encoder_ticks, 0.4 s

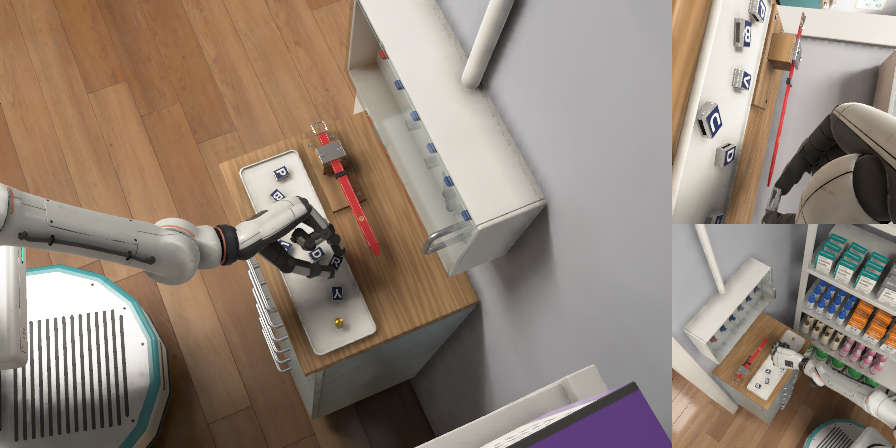R joints 4 15 121 -20 -29 -40, 755 -34 82, 72 -46 -52, 56 83 4, 9, tips 20 45 176, 22 87 178, 10 64 90, -14 61 79, -32 60 72. Torso joints 577. Base. Camera 652 -423 1361, 9 33 -94, 99 -16 4
2096,2220,3420,1818,1721,1588,9,20,45,176,22,87,178,10,64,90,-14,61,79,-32,60,72,577,0,0,2048

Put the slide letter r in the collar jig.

2041,2279,3338,2263,1765,1226,0,22,60,172,24,73,173,9,64,89,-15,61,80,-31,60,72,577,0,0,2048
